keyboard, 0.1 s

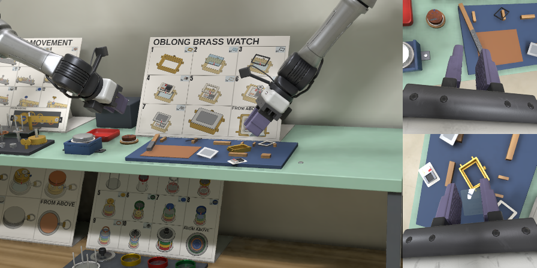R 108 409 1614, -65 76 -3, -5 0 100, 29. L -226 338 1628, 46 58 68, 83 1 -56, 22. Base. Camera 1331, -1 25 97, 100 5 0

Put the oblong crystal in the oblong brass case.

R> a2 f1 w3 q4 l1 x4
